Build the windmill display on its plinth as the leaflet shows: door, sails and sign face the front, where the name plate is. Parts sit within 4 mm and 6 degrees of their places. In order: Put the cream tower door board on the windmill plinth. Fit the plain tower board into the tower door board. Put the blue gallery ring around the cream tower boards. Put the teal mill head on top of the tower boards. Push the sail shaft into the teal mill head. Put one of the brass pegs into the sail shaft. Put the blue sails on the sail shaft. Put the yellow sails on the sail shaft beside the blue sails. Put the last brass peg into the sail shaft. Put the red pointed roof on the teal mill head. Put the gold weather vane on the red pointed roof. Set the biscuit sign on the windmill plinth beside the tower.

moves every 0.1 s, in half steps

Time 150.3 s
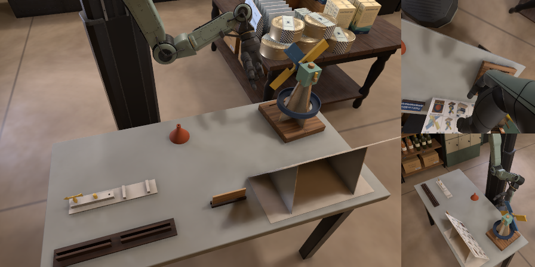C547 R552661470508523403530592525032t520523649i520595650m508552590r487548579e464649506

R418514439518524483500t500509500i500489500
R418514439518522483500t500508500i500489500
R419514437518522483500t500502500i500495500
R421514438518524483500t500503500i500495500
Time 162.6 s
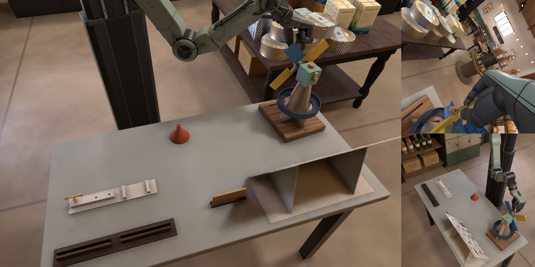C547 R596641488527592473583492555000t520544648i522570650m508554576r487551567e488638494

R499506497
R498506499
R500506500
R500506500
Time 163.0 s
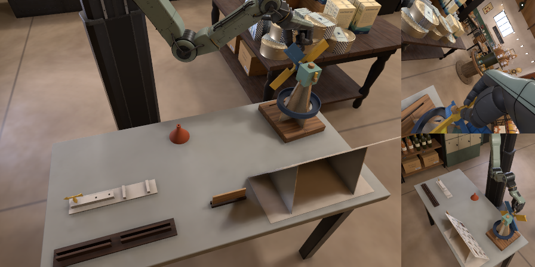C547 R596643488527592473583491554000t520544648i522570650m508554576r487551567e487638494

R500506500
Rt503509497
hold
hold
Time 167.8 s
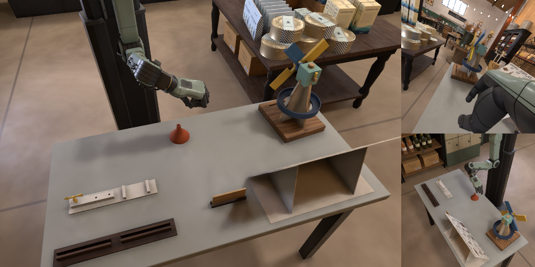C547 R496680454518596521598481503019t520530648i520583650m508552589r487548579e428653514

R415544463510510509500
R422542468508510509500
R433542473506510506500
R457538483505506506500
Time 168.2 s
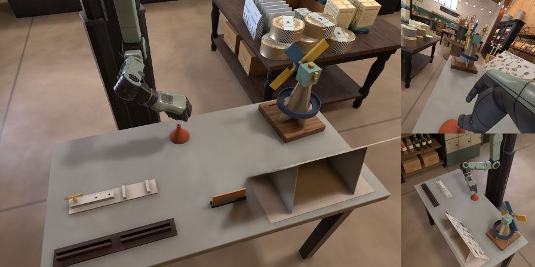C547 R480688447517595525599484494019t520530648i520583650m508552589r487548579e431653514

R480532492503502505500
R492522498
R498516499
R500510500
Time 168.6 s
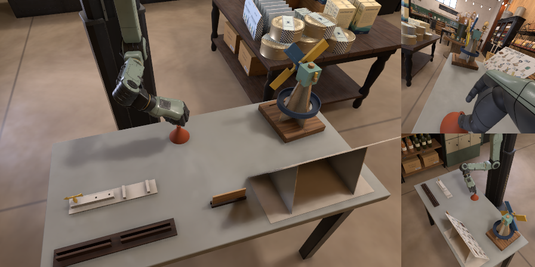C547 R478693447515595526599486494019t520530648i520583650m508552589r487549579e432653514

R501506498
hold
hold
hold
R497518501497502501500
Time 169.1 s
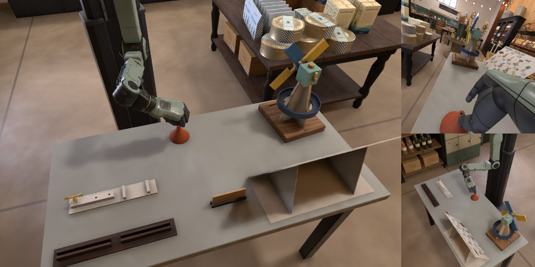C547 R478694447515595526599486494019t520530648i520583650m508552589r487548579e432653514

R497536503
R499540504
R499534502
R500518500
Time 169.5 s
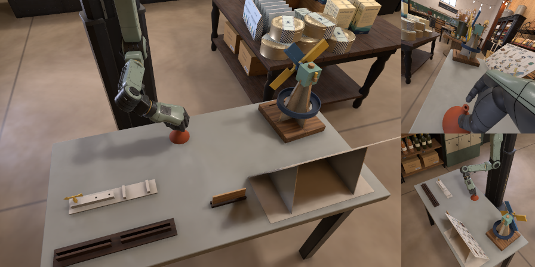C547 R478701447514596525599487493019t520530648i520583650m508552589r487549579e431653515

R500504500
R500500500
hold
Rt500501500i500498500
Rt500504500i500495500
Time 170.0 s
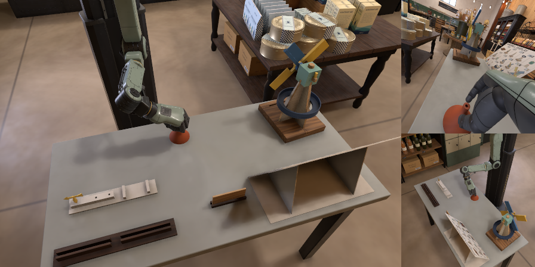C547 R478702447514596525599487493019t520530648i520583650m508552589r487548579e431653515

Ri500495500
Rt500504500i500495500
Rt500503500i501495500
Rt500503500i501495500
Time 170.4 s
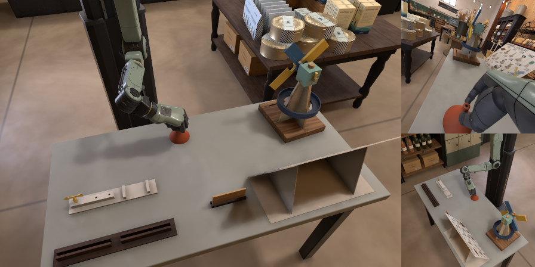C547 R478702447514596525599487493010t520535648i521575650m508552589r487548579e431653515

Rt500503500i501495500
Rt499504500i500495500
Ri500499500
Rt500504500
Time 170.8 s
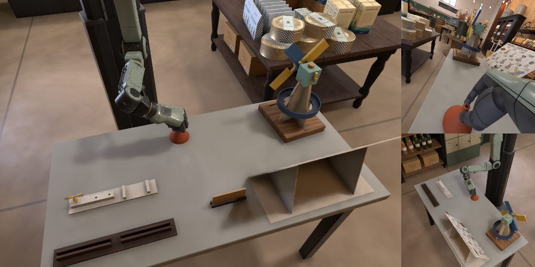C547 R478702447514596525599487493006t519538649i521572651m508552590r487548579e431653515

Rt501505499i501492498m500500499r500500499
Rt501512496i502485495m500500496r500500497
R500496500t502517494i504479492r500500496
R500480500i503482493m500500496
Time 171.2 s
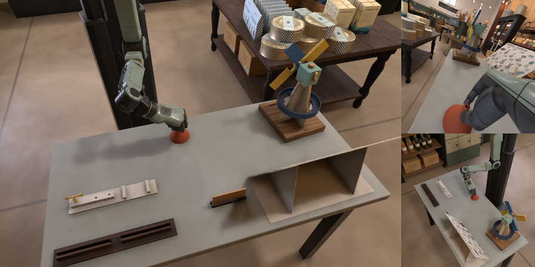C547 R478702447514596525599487493003t519539648i522569650m508553586r487549577e431653515

R500464500t503518494i503482493m500500496r500500497
R500456500i502483494m500500496r500500497
R500458500m500500496r500500497
R500474500m500500496r500501497
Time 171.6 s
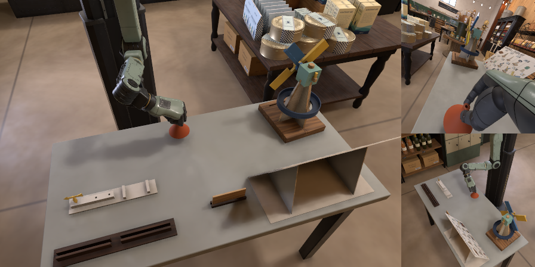C547 R478692447514596524599487493003t518540648i522569650m508553581r487549572e431653515

hold
Rm500500497r500501497
hold
R504496499m500501498r500501498
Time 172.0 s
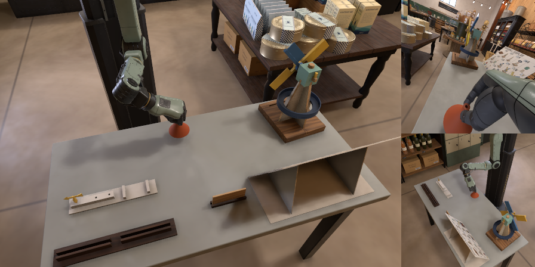C547 R478692447514596525599487493003t518540648i522569650m508553577r487550569e431653515

R521486498
R544472499500502500500t505518495m500501499r500502499
R566458502
R582448506502502501500
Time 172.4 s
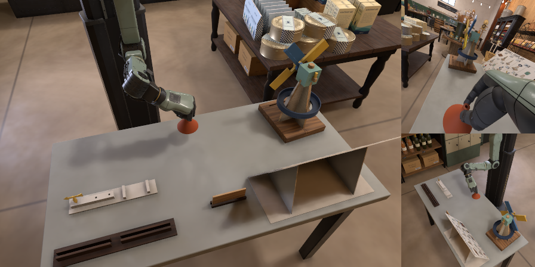C547 R489685447514596525599488492003t519539648i522569650m508554576r487552568e430653512

R587444510502504501500
R589444511500504500500
R588442506498504499500
R590442501
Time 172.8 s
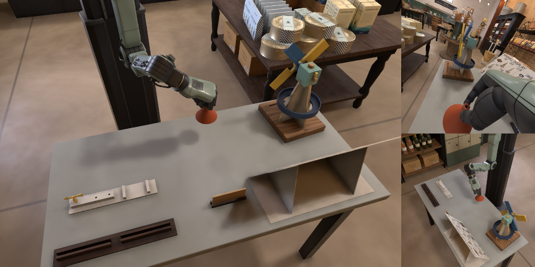C547 R507674449512596524599490490003t519539648i522569650m508554576r487552568e431654504

R589442496501504498500
R590442492
R591442490499502497500
R590444488499502497500
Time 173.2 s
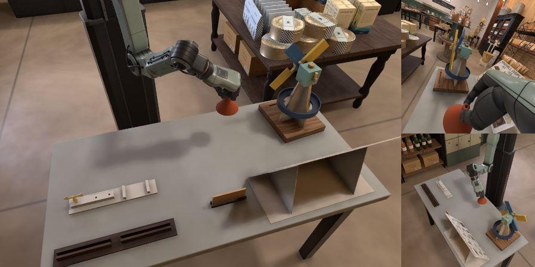C547 R529660448513596524599490489003t519539648i522569650m508554576r487552568e441653491

R590444488
R590444488499502497500
R590444488
R591444490499504497500
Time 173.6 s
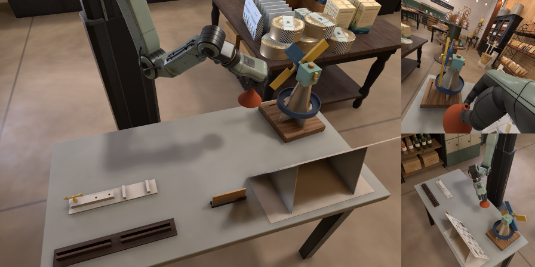C547 R549648445513596523599490487003t519539648i522569650m508554576r487552568e457648479

R590444492
R591444497498502499500
R590444501498502499500
R591444505
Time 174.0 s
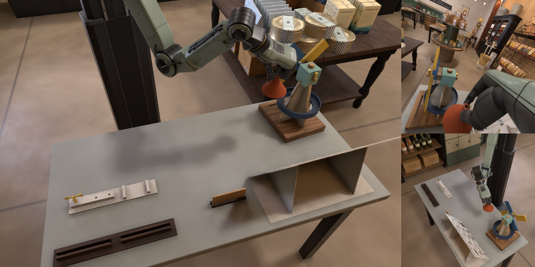C547 R569636445513597522599490486003t519539648i522569650m508554576r487552568e474640471

R591446511501504498500
R588446519
R585448528
R584450539500504500500
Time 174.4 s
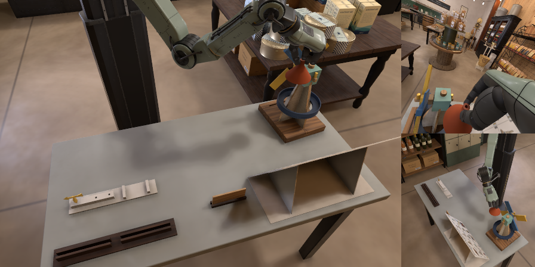C547 R589625451513596523598490484003t519539648i522569650m508554576r487552568e490629469

R578454551502504501500
R570460564502504501500
R556474570
R540488567503502499500t505519494
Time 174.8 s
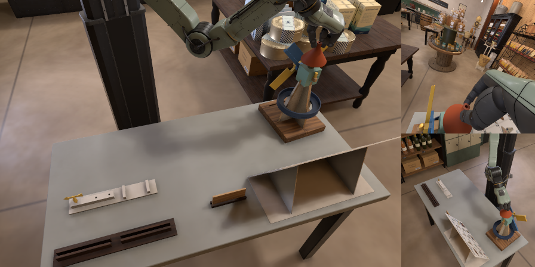C547 R603618465512596524598492482003t519539648i522569650m508554576r487552568e502621474

R519510539503502499500
R505526512
R499526497
R499518497
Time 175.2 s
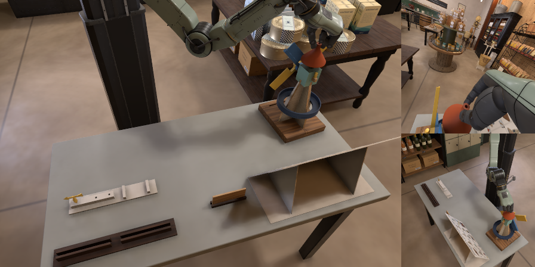C547 R605623468513596525598492481003t520539648i522569650m508554576r487552568e502623478

R500510500
R499506502
hold
hold
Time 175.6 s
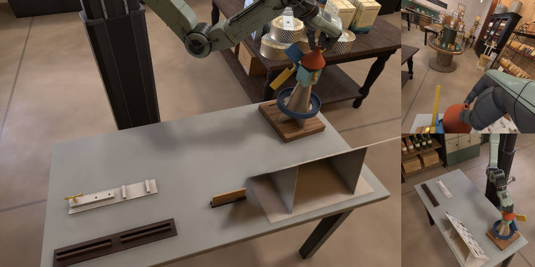C547 R605624468513596525598492481003t520539648i522569650m508554576r487552568e501624478

hold
hold
R500502500497500501500
R498506499
